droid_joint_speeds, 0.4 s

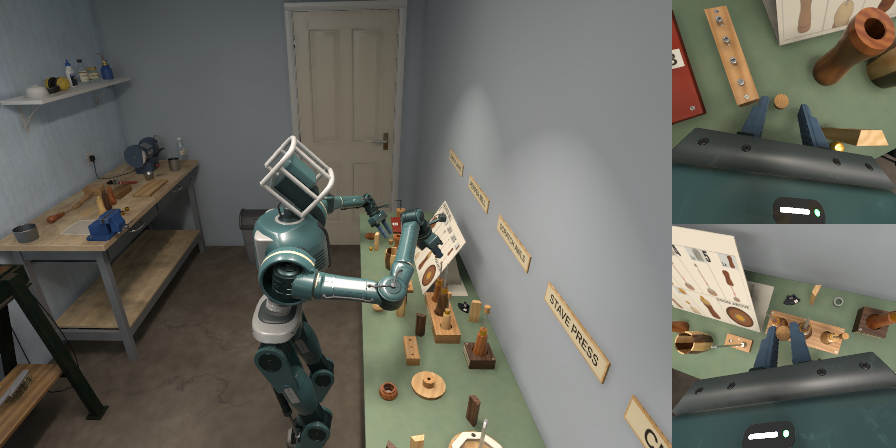R joints 82 6 -63 85 -127 90 42, 555 73 294, 51 27 -82, 46 -89 0, 17. L joints 25 73 -29 38 -58 69 -86, 420 671 58, 54 -31 -78, -51 -86 -1, 42. Torso joints 461. Base. Camera 254 -1254 1076, -5 89 -45, 100 4 -2

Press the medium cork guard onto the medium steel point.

[-0.03, -0.36, -0.13, -0.62, -0.08, -0.37, -0.23, 1.00, -0.01, 0.01, 0.00, 0.02, 0.01, -0.01, 0.01, 0.62, 0.000, 0.000, 0.000, 0.000]
